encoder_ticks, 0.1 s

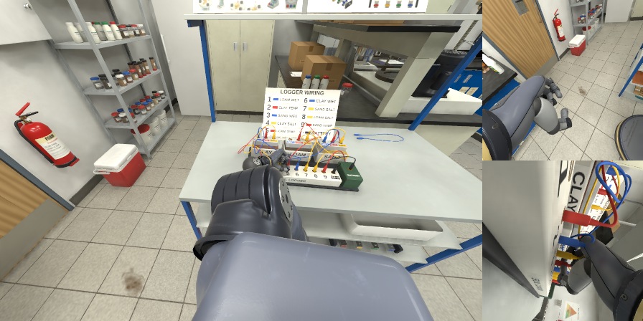R joints -28 5 67 121 -42 -90 0, -63 -634 68, -89 -9 -45, 5 -99 10, 0, tips 15 37 106, 18 56 108, 6 45 62, -10 43 56, -22 42 51. L joints 94 76 -84 102 114 -64 0, 499 301 244, -17 -30 -94, -86 51 -1, 14, tips 17 -27 107, 17 -68 108, 6 -43 74, -10 -41 66, -21 -39 60. Torso joints 716. Base. Head -80 42. Camera 64 -79 574, 13 -73 -67, -99 -17 0
1735,2108,2807,3419,1569,1024,2045,0,15,37,106,18,56,108,6,45,62,-10,43,56,-22,42,51,3121,2913,1097,3214,3342,1325,2049,14,17,-27,107,17,-68,108,6,-43,74,-10,-41,66,-21,-39,60,716,0,0,2048,1137,2527

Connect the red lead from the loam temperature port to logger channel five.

1733,2110,2802,3422,1566,1014,2035,0,17,38,104,19,54,104,6,44,67,-10,42,58,-21,40,53,3122,2911,1097,3212,3342,1323,2050,14,18,-27,107,17,-68,108,6,-43,74,-10,-41,66,-21,-39,60,715,0,0,2048,1137,2527
